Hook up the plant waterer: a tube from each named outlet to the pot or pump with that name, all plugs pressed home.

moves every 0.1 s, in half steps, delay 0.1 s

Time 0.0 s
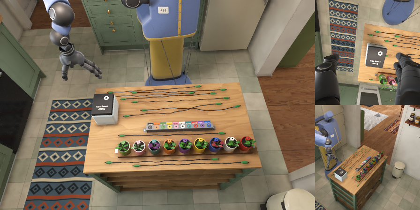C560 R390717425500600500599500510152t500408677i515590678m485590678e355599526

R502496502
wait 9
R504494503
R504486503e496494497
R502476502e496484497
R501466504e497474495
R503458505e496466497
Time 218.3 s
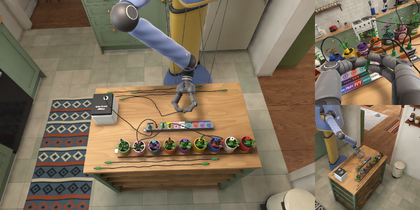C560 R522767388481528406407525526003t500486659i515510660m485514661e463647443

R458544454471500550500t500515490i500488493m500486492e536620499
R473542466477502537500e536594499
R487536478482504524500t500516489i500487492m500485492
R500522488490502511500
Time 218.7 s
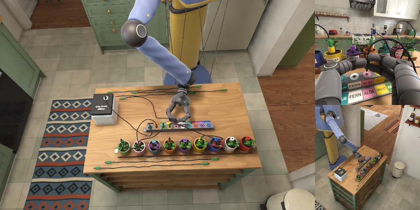C560 R515776379476505403403501524003t500486659i515510660m485514661e469667443

R500510498495500503500
R502500502t500518488i500486491m500484491
hold
R502498502
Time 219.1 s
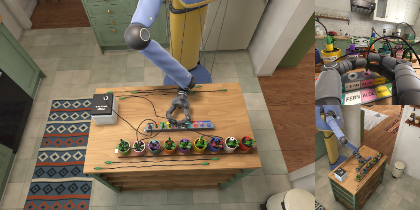C560 R515777379476503403403500524003t500486659i515510660m485514661e470669443

Rt500519487i500485491m500483490
hold
R502498502
Rt500520486i500484490m500482490
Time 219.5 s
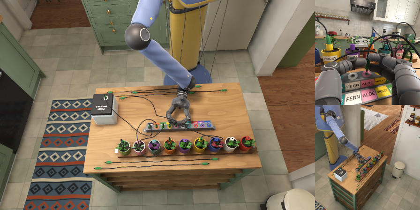C560 R515777379476503403403500524003t500486659i515510660m485514660e471669443

hold
Rt500521485i500483489m500481489
hold
hold
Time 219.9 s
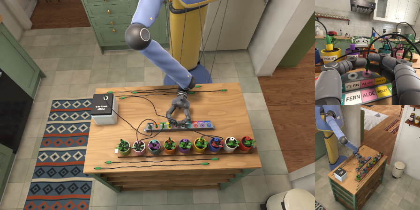C560 R515777379476503403403500524003t500487659i515510660m485514660e471669443

Rt500522484i500482488m500480488
hold
R502500502
R502504502497500504500t500523483i500481488m500479488
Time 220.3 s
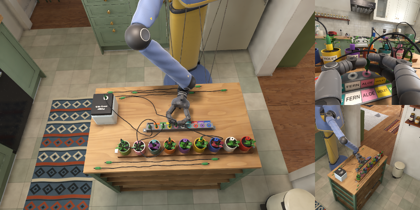C560 R515778378476503403403500524003t500487659i515510660m485514660e471669443

R503506505
R503506505
R502506502
R499508504
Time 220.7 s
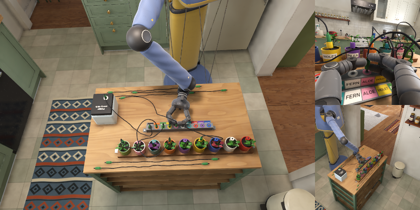C560 R515780378476502403403499524002t500487659i515510661m485514661e472671443

hold
R501502504
hold
hold
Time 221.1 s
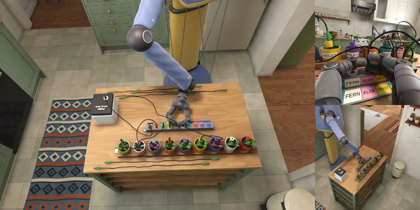C560 R515780378476501403403499524002t500487659i515510661m485514661e473672443

hold
hold
hold
hold
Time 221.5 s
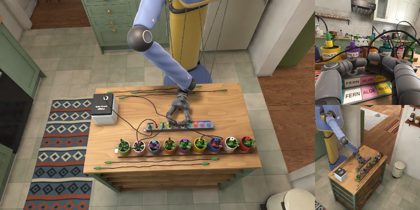C560 R515780378476501403403499524002t500487659i515510661m485514661e473672443

hold
hold
hold
hold
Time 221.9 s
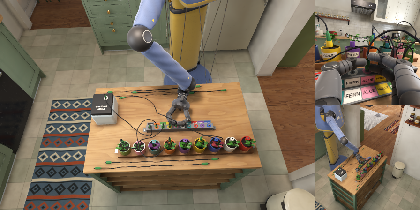C560 R515780378476502403403499524002t500487659i515510661m485514661e473672443

hold
hold
hold
hold
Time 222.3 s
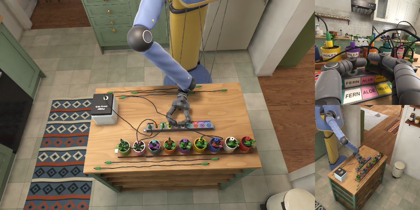C560 R515780378476502403403499524002t500487659i515510661m485514661e473672443

R499514504
R499524504
R501524504
R501522504
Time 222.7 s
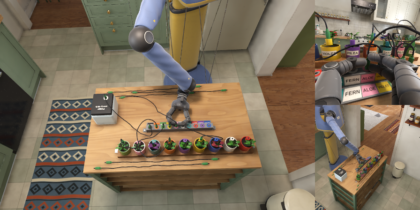C560 R515782379476501403403498524002t500487659i515510661m485514661e474673442

hold
R499520504
R499510504
R499502504
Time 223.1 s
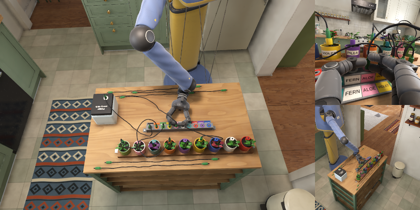C560 R515782379476502403403498524002t500487659i515510661m485514661e475673442

R499500504
hold
hold
hold
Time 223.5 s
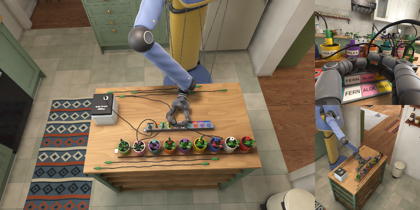C560 R515782378476502403403498524002t500487659i515510661m485514661e474673443

R501494504500500500500
hold
hold
hold
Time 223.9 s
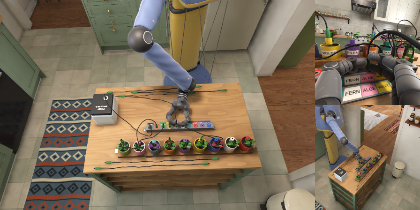C560 R515782378476502403403498524002t500487659i515510661m485514661e473673443

R501496504t500522484i500482488
R501498504498500498500t500512491i500492493m500489493
R499500504t500498497i500505498m500502498
R499500504498500500500t500490500i500512499m500508499
Rt500489500i500513500m500509500
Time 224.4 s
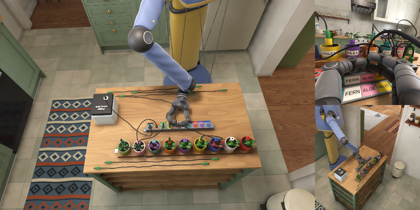C560 R515782378476502403403499524005t500486658i515511659m485514660e474673443

Rt500490501m500510500
Rt500496500i500504501m500509501
Rt500499500
Rt500501500
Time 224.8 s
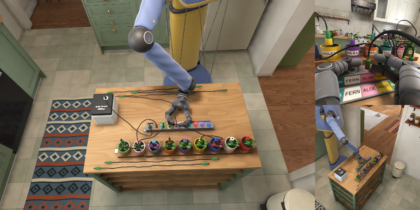C560 R515782379476501403403499524024t500475658i515523660m485522659e474673443

R501500504m500505502
Rm500504502
hold
hold
Rm500502502
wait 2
R507496525502500498500t500499500
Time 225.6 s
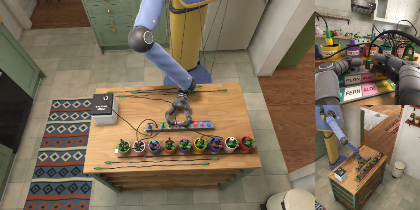C560 R515782379475502403403499525024t500476658i515523660m485523660e473673443

R517492549508498499500m500503501
R537484564512494500500m500501500
R561472569513492496500m500498499
R578454562512490490500
